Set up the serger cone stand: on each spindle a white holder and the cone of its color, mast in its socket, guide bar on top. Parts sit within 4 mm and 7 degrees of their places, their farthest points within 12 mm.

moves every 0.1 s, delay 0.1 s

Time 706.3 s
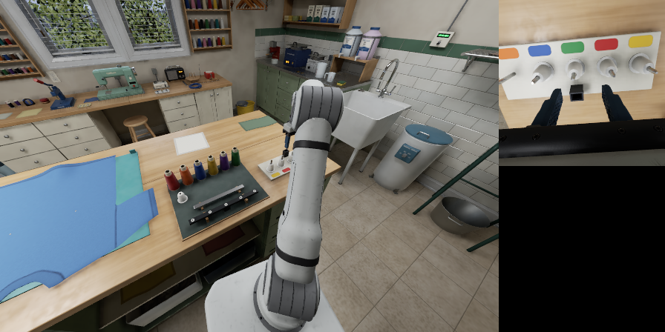C543 R553632428499600500414500448055e539544342

R450503475
R450503475
R450504475
R450504476
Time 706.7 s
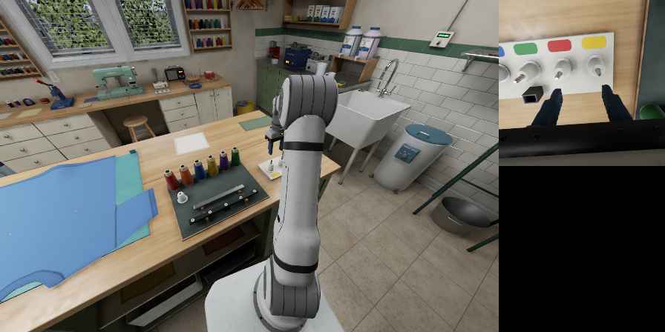C543 R531633417500600500414500448055e530537333

R450504476
R450503475
R451503475
R451503476
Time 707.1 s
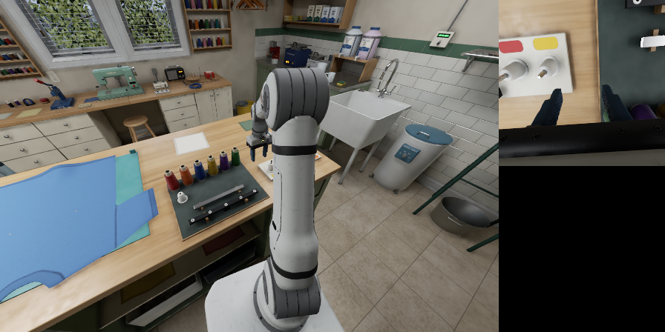C543 R510635406500600500414500448055e522532326

R450504476
R450504475
R450504475
R450503475
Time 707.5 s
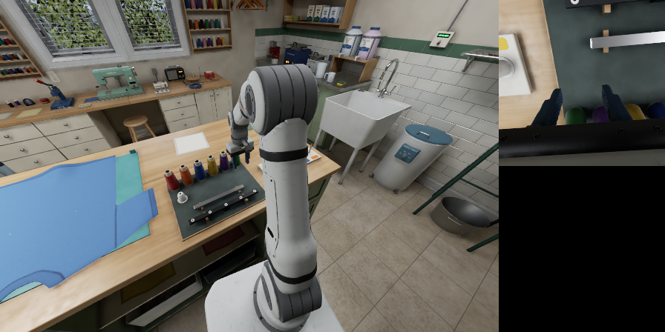C543 R489637395500600500414500448055e515530320

R450504475
R450503476
R450503476
R450504475
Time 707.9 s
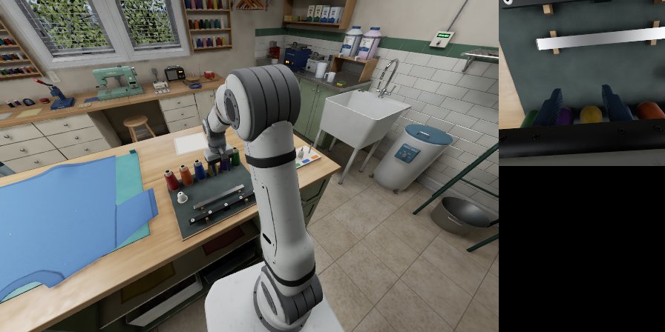C543 R468638384500600500414500448055e507530316

R450504475
R451504476
R451504476
R452505476
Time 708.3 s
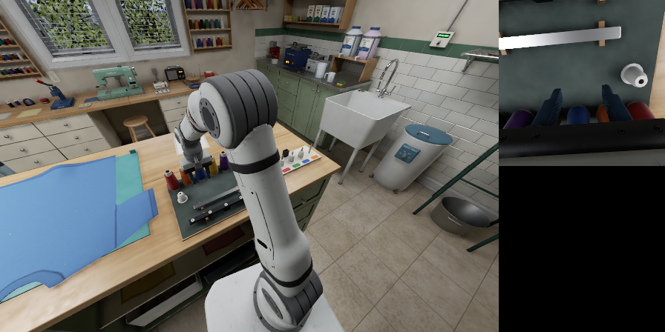C543 R447640374500600500414500448055e498531314

R453507476
R462509481
R475511488
R487509494
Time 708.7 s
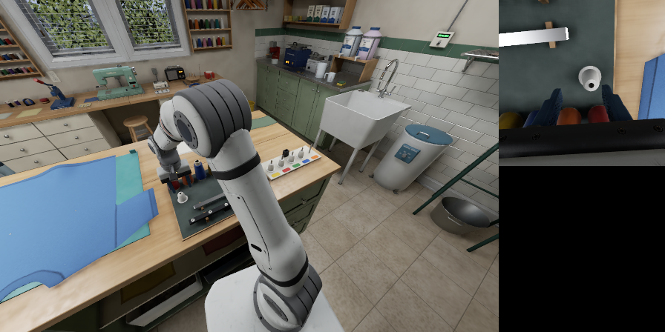C543 R430643364500600500414500448055e489534313

R495505498
hold
hold
hold
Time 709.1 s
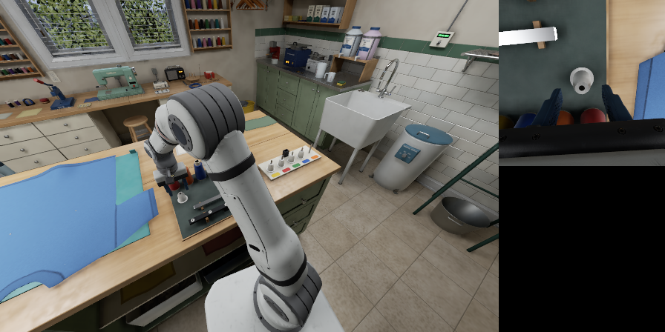C543 R427645363500600499414500448055e486536313

hold
R500510499
R500521499
R500526499
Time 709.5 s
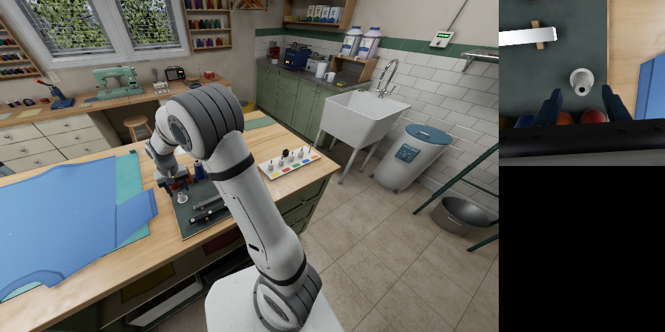C543 R427648363500600499414499448055e486536313

R501524500
R501514500
hold
hold
